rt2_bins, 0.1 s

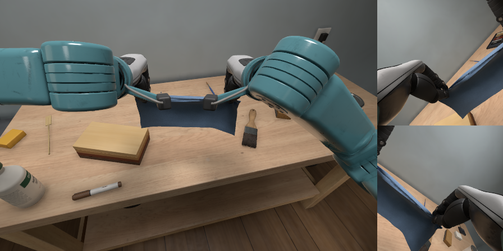R 487 -97 281, 38 0 -92, 92 1 38, 0, tips 14 35 125, 21 47 124, 5 46 125. L 487 105 284, 39 1 -92, -92 0 -39, 0, tips 16 -34 125, 22 -48 125, 4 -46 125. Base. Head 0 45. Camera 136 1 526, 71 0 -71, 0 -100 0

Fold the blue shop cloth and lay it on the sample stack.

0 128 128 128 128 128 128 255 128 128 128 128 128 128 128 128 128 128 128 128 128 128 128 255 128 128 128 128 128 128 128 128 128 119 146 130 128 128
